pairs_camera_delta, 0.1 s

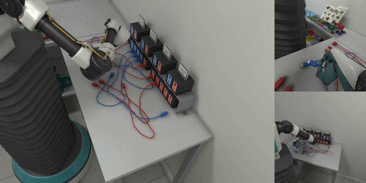R -231 -168 1168, -30 84 46, -83 -46 32, 0, tips 18 37 106, 19 51 108, 7 44 66, -10 40 59, -21 40 53. Base. Camera 825, 6 -66 -75

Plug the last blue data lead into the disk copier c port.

position x=+10 y=-13 z=+10 rotation rx=-0.9 ry=+11.3 rz=+12.8 thumb thumb_x=+1 thumb_y=+8 thumb_z=-4 index index_x=+2 index_y=-9 index_z=-6 middle middle_x=+0 middle_y=+0 middle_z=-2 ring ring_x=+0 ring_y=+0 ring_z=-1 little little_x=+0 little_y=+1 little_z=-1 | base forward=+0 left=+0 turn_left=+0.0
